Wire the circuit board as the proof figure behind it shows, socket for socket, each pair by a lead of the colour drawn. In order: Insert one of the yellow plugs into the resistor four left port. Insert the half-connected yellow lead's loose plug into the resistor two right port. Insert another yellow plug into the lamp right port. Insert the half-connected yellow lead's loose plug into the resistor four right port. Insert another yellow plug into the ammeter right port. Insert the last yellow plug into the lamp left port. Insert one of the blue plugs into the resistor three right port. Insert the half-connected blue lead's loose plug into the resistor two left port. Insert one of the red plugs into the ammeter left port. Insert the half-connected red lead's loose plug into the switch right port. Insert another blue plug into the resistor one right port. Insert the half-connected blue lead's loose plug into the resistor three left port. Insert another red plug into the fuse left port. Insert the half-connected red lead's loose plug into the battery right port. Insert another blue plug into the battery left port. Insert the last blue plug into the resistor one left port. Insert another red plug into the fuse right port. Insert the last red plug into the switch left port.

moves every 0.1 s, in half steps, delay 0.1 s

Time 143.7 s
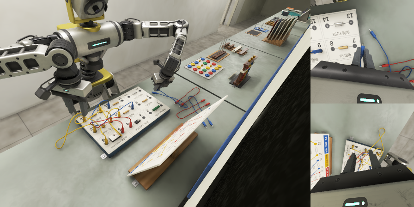C542 R444610350500600500402500521038e375569336 L516645438480594526591508541011e543575492

L481482475468548495500e497490514
L481484477468548497500e497494520
L479482475468548499500e499500524
L477482475468548501500e499504526
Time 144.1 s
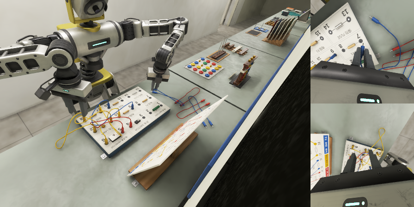C542 R444610350500600500402500521038e375569336 L512641433491599508599509505011e542572495

L475484477468548505500
L475484477468548507500
L473484477468548509500
L471484477470548511500
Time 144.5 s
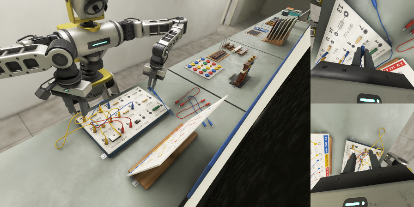C542 R444610350500600500402500521038e375569336 L507637428488598487594508468011e542574501

L469486479469548513500
L467488479469548517500
L467494481471548519500
L467504483473546519500e500522504
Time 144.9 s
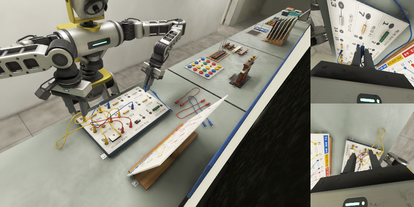C542 R444610350500600500402500521038e375569336 L500634423471592473576505435011e541578506

L472534487479536515500e502528496
L480564491486526511500e502538492
L490572496492514508500e502534494
L496560500e500526494
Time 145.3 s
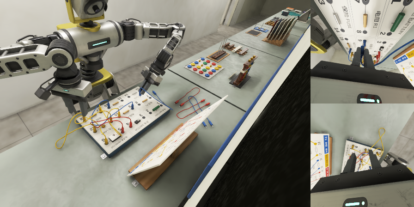C542 R444610350500600500402500521038e375569336 L494641420453583470555501417011e542585505

L498540500
L500520500500500498500
L502506500
hold
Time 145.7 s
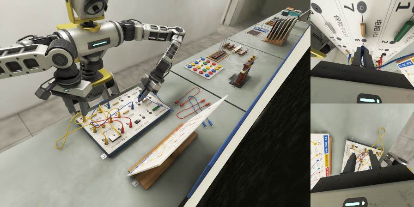C542 R444610350500600500402500521038e375569336 L494650420451582469554500416011e542589504

hold
L500502500
L502504500
L502506498
L502508498
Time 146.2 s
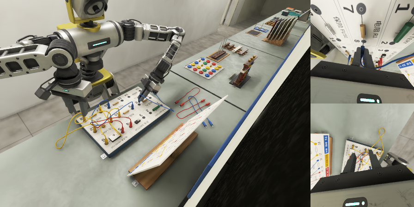C542 R444610350500600500402500521038e375569336 L494651420452582469554500416011e542589504

L500510500
L500510500
L500510500
L500512500
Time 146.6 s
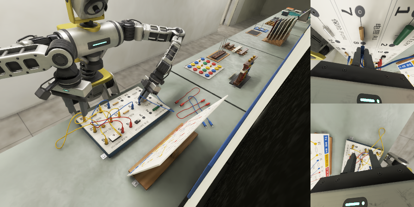C542 R444610350500600500402500521038e375569336 L494653420451582469554500416011e542590504

L502514500
L502516500
L502516500
L502520500
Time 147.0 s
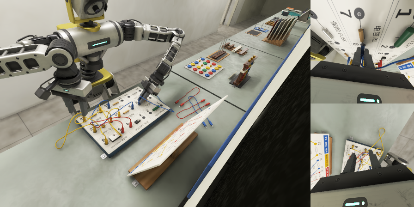C542 R444610350500600500402500521038e375569336 L494654420451581469553500415011e542591503

L502522500
L502526500
L500526500
L502526500
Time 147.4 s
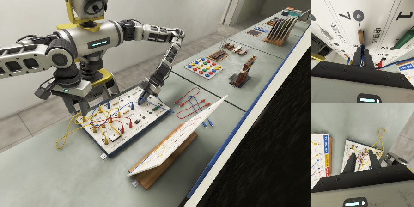C542 R444610350500600499402500521038e375569336 L494656420450581469553500415011e542592504

L502500498500500500500
L502502500502500498500
hold
hold
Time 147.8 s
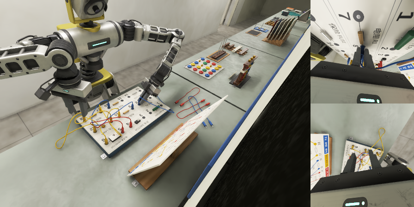C542 R444610350500600500402500521038e375569336 L494656420450581469553500415011e542592504

hold
hold
L502502500500498498514
L502502500502498498500
L500500500502500498500
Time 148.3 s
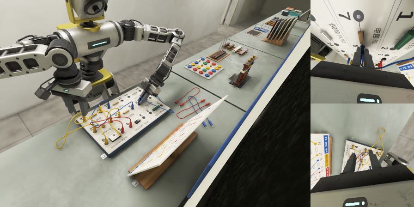C542 R444610350500600500402500521038e375569336 L494656420451581469553500416022e542592504

hold
hold
L502496502
L510478506
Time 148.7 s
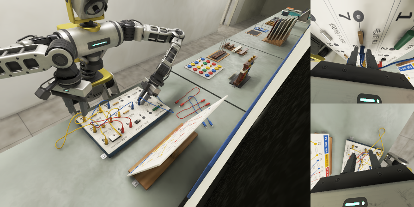C542 R444610350500600500402500521038e375569336 L494656420451582469553500416025e542592503

L520456511502498498500
L530434513508494492500
L534424513519490485500
L534440509529482477500e505448474
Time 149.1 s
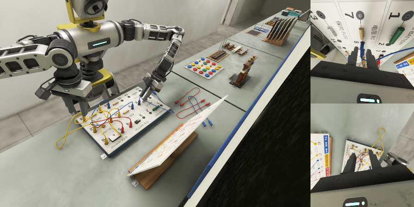C542 R444610350500600500402500521038e375569336 L498647422454584471555501417025e541588507

L530466507537474473500e508446452
L530482509539468475500e506454448
L530488511539466477503e504464448
L530492513539464479500
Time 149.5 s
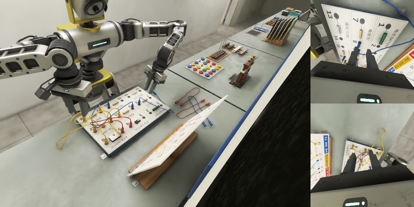C542 R444610350500600500402500521038e375569336 L505638424474595486570509429025e542577500

L525496515539462481505
L525496517537458483500
L525498519537458485506
L523498521536458489500
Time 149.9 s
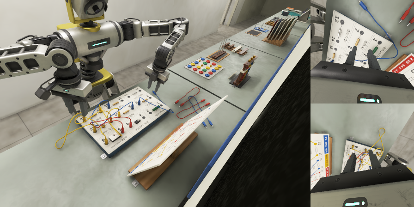C542 R444610350500600500402500521038e375569336 L511637427488599509588515455033e543571489

L521500521534456491505
L521500523534456493500
L521500525534456495506e497492478
L519502525534456497500
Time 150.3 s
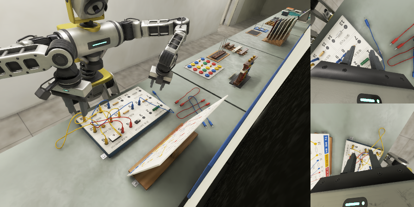C542 R444610350500600500402500521038e375569336 L516636432488594531598516490044e542570483

L519504525534454499505
L519506527534454501500
L519506529532454503506
L517508529530454505500
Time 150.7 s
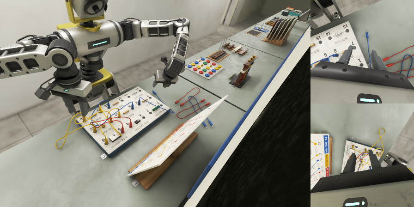C542 R444610350500600500402500521038e375569336 L520637437475584548595513527055e542571480

L517510529528452507505
L517514531528452509500
L517518533528452509500e503518520
L515524535526454511500
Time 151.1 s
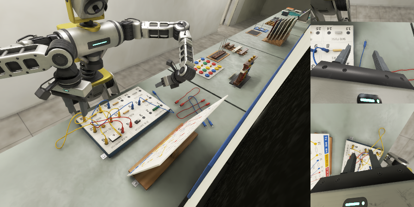C542 R444610350500600500402500521038e375569336 L523639444453571552579508561066e543575483

L511530534522456511500
L505536532516464509500
L501538526510476506500
L497530516504488502500
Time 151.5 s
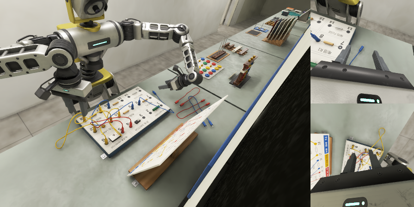C542 R444610350500600500402500521038e375569336 L526645451432559544555501583066e544581488

L496518508502496500500
hold
hold
hold
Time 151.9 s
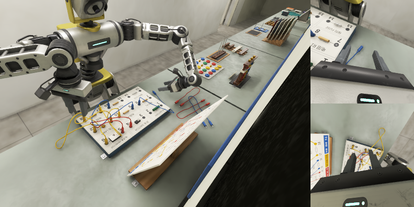C542 R444610350500600500402500521038e375569336 L525650453429557542550500586066e544583490

L500500498500500500461
hold
L500500500
hold
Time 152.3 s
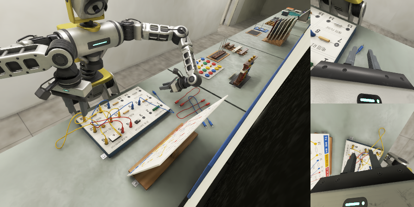C542 R444610350500600500402500521038e375569336 L525650453429557542550500586027e544583490

L496502502500504500500
L488508504500514500500
L482516505498522500500
L478526507498524500500
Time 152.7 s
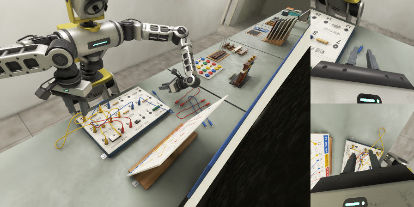C542 R444610350500600500402500521038e375569336 L523651454432557546556500583027e544584489

L476532509500522500500e501504476
Re500502500 L478536509500518500500e499508480
L482536509500512500500
L484538511500506500500
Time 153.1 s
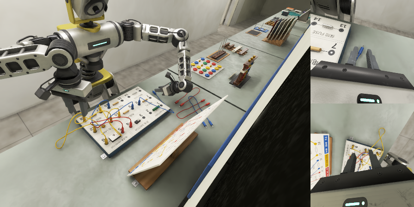C542 R444610350500600500402500521038e375569336 L519658455440557555568500574027e544585485

L486536511
L488532512
L490526510
L494516508
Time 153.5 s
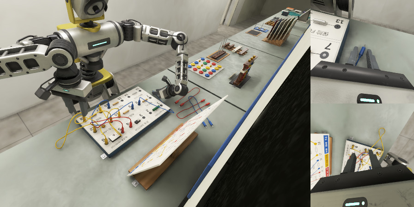C542 R444610350500600500402500521038e375569336 L516665458440557556569500573027e543589484

L496508504
hold
L498502500500502500473
hold
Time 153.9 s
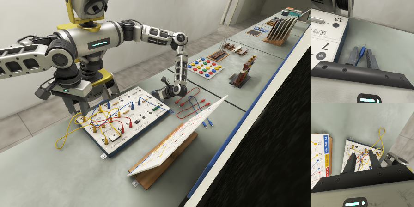C542 R444610350500600500402500521038e375569336 L515666459441557556569500572027e543590484

hold
hold
hold
hold
